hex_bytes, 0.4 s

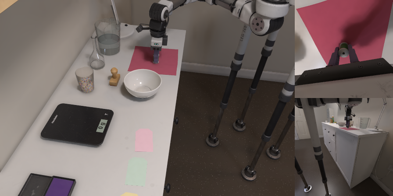R 53 699 1057, 0 100 0, 12 0 99, 27. Camera 1575, 1 67 74, 100 -2 0

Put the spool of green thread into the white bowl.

80D7DC720800800800FFC
